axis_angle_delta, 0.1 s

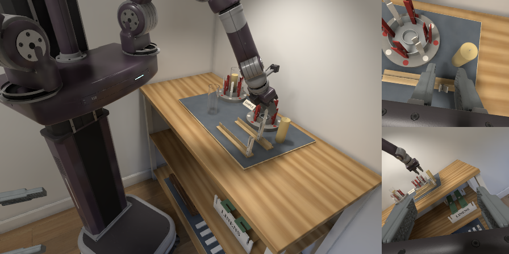R 259 -346 1019, 61 79 -7, 72 -58 -38, 94. L 498 387 977, 30 48 -82, 85 -53 0, 32. Base. Camera 625 -408 1408, -42 70 -57, 85 52 2

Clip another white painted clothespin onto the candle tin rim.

right position: 0.0 0.0 0.0; rotation: -0.84 -0.53 0.11 0.1
left position: -0.1 -1.4 -1.8; rotation: -0.90 0.44 0.00 2.9; gripper: 3.5
